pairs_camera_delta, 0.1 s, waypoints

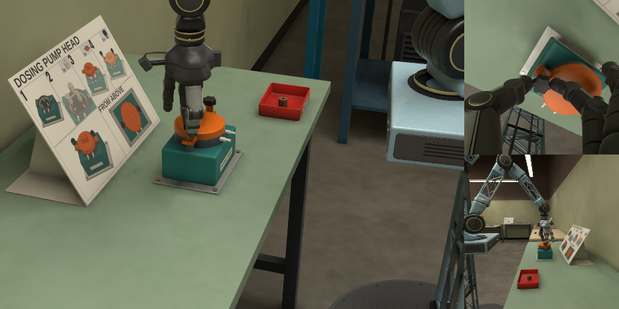R -90 -71 1580, -3 88 48, -24 -47 85, 24, tips 0 -25 176, 30 95 176, 0 23 178, -30 95 177. Camera 856, 3 -88 -48

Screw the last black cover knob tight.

position x=+0 y=-1 z=+0 rotation rx=+0.4 ry=+0.4 rz=+0.3 grip=-14 thumb thumb_x=+0 thumb_y=+0 thumb_z=+0 index index_x=+0 index_y=+1 index_z=+0 middle middle_x=+0 middle_y=-1 middle_z=+0 ring ring_x=+0 ring_y=+0 ring_z=+0
